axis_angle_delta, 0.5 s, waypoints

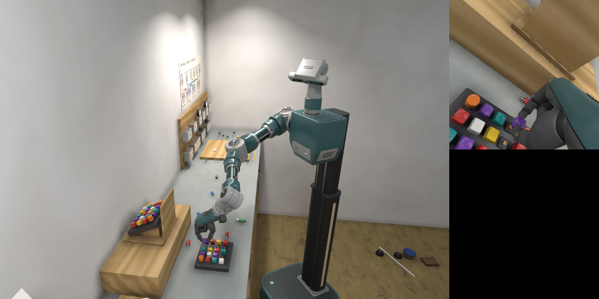R 635 127 64, 0 -1 -100, 85 -53 1, 5, tips 16 33 124, 16 60 126, 7 45 63, -10 43 56, -22 41 51. Base. Camera 956 1060 866, -37 -84 -39, -91 40 0

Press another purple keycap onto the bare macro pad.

position: 0.0 0.3 -2.0; rotation: 0.37 -0.28 0.89 1.0; gripper: 0.0; thumb: 0.2 1.7 -0.6; index: 0.2 -1.6 -0.6; middle: 0.0 0.0 0.0; ring: 0.0 -0.1 0.1; little: 0.1 -0.1 0.1
base: 0.0 -0.1 0.0
